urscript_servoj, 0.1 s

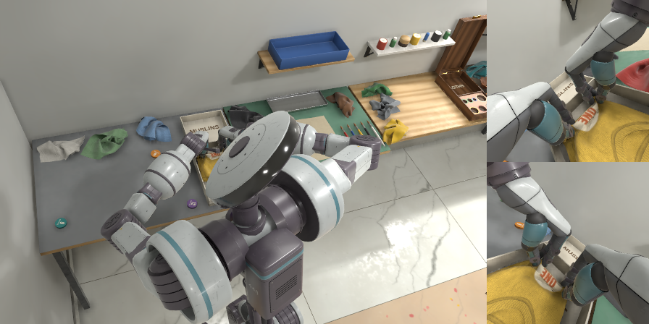R joints 33 67 -43 107 31 -39 50, 633 -401 40, 10 7 -99, 99 1 10, 0, tips 20 48 154, 30 66 155, 5 63 154. L joints 63 3 -72 79 26 -54 36, 666 -308 39, 2 -12 -99, -78 62 -9, 0, tips 21 -47 153, 31 -64 155, 4 -59 154. Torso joints 524. Base. Camera -303 412 1531, 43 -44 -78, -61 -79 10
servoj([0.5740, 1.1628, -0.7433, 1.8632, 0.5356, -0.6789, 0.8800]) # right
rq_move(255) # right
set_thumb([0.020, 0.048, 0.154]) # right
set_index([0.030, 0.066, 0.155]) # right
set_middle([0.005, 0.063, 0.154]) # right
servoj([1.0963, 0.0602, -1.2636, 1.3810, 0.4485, -0.9462, 0.6321]) # left
rq_move(255) # left
set_thumb([0.021, -0.047, 0.153]) # left
set_index([0.031, -0.064, 0.155]) # left
set_middle([0.004, -0.059, 0.154]) # left
set_torso([0.524])
set_base([0.000, 0.000, 0.0000])

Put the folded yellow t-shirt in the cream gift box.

set_thumb([0.024, 0.074, 0.143]) # right
set_index([0.029, 0.049, 0.147]) # right
set_middle([0.006, 0.058, 0.150]) # right
servoj([1.0965, 0.0607, -1.2637, 1.3810, 0.4485, -0.9460, 0.6312]) # left
set_thumb([0.024, -0.072, 0.142]) # left
set_index([0.029, -0.047, 0.147]) # left
set_middle([0.006, -0.055, 0.150]) # left
set_base([0.000, 0.000, 0.0001])
